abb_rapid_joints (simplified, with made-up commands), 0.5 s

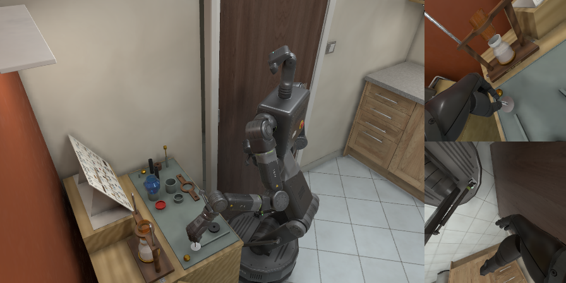R joints -15 8 -30 100 -16 -115 21, 91 -196 717, -81 -41 -42, 54 -26 -80, 96, tips 15 -12 123, 21 106 124, 4 106 125, -13 107 122, -28 104 102. L joints -29 10 67 118 24 -75 13, 97 615 878, 0 0 -100, -45 -89 0, 0, tips 15 -37 125, 16 -56 126, 7 -44 67, -10 -42 59, -22 -41 54. Torso joints 382. Base. Camera -422 1314 2055, 42 -68 -59, -85 -53 0
T_ROB_R: MoveAbsJ [-14.7,8.2,-30.3,100.1,-16.0,-115.3,20.8], v10, fine, tool0;
T_ROB_R: g_MoveTo 96.0;
T_ROB_R: Set_thumb [14.9,-12.0,123.1];
T_ROB_R: Set_index [21.1,105.7,124.2];
T_ROB_R: Set_middle [3.9,106.4,125.3];
T_ROB_R: Set_ring [-12.6,106.7,121.6];
T_ROB_R: Set_little [-28.2,104.4,102.2];
T_ROB_L: MoveAbsJ [-28.8,10.4,66.6,118.0,24.3,-75.5,12.9], v10, fine, tool0;
T_ROB_L: g_MoveTo 0.0;
T_ROB_L: Set_thumb [15.1,-36.9,124.7];
T_ROB_L: Set_index [16.3,-55.8,125.8];
T_ROB_L: Set_middle [6.5,-44.0,66.8];
T_ROB_L: Set_ring [-10.1,-41.8,59.3];
T_ROB_L: Set_little [-21.6,-41.0,53.8];
Set_torso [382.0];
Set_base [0.0,0.0,0.0];

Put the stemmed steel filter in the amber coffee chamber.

T_ROB_R: MoveAbsJ [-14.7,8.2,-30.3,100.1,-15.9,-115.3,20.8], v10, fine, tool0;
T_ROB_L: MoveAbsJ [-24.0,29.3,68.0,116.9,30.6,-91.2,15.9], v300, fine, tool0;
T_ROB_L: Set_thumb [16.0,-42.3,123.3];
T_ROB_L: Set_index [17.1,-50.3,124.1];
T_ROB_L: Set_middle [6.5,-43.8,67.3];
T_ROB_L: Set_ring [-10.4,-41.6,58.4];
T_ROB_L: Set_little [-21.1,-40.8,53.3];
